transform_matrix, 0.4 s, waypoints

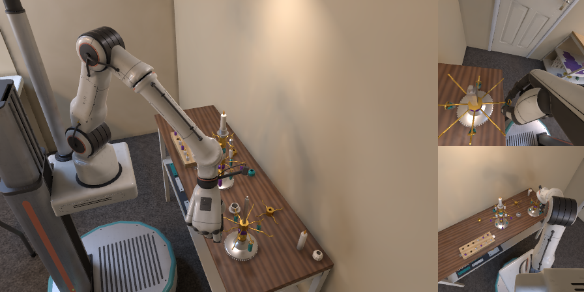R 408 -383 118, 22 18 -96, -48 -84 -27, 0, tips 30 54 176, 30 86 178, 8 57 91, -14 54 84, -30 54 77. Base. Camera 170 -952 945, 30 74 -60, 93 -36 3
matrix: 0.849 -0.481 0.218 0.408 -0.520 -0.835 0.181 -0.383 0.095 -0.267 -0.959 0.118; gripper: 0.000; thumb: 0.030 0.054 0.176; index: 0.030 0.086 0.178; middle: 0.008 0.057 0.091; ring: -0.014 0.054 0.084; little: -0.030 0.054 0.077
base: 0.000 0.000 0.000

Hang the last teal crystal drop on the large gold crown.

matrix: 0.859 -0.474 0.196 0.422 -0.510 -0.828 0.234 -0.382 0.051 -0.301 -0.952 0.114; gripper: 0.001; thumb: 0.030 0.058 0.176; index: 0.030 0.082 0.176; middle: 0.007 0.057 0.091; ring: -0.014 0.054 0.083; little: -0.029 0.054 0.078
base: 0.000 0.000 -0.001
